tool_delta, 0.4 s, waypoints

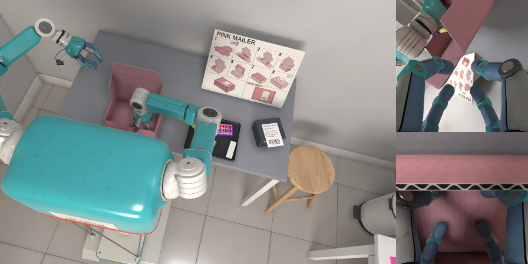R -126 1241 611, -1 100 0, -55 -1 84, 60, tips 0 -37 123, 37 0 123, 0 37 123, -36 0 123. L -304 987 748, 74 66 -16, -63 75 20, 32, tips 0 23 122, 22 0 122, 0 -22 122, -23 0 122. Base. Camera 1256, 9 90 42, 99 -10 0

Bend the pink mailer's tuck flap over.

R500498512501499501498t500500499i515500502m500498500r499500502 L486437498465502554501t500501501i502500502m500499502r499500502 B500500500
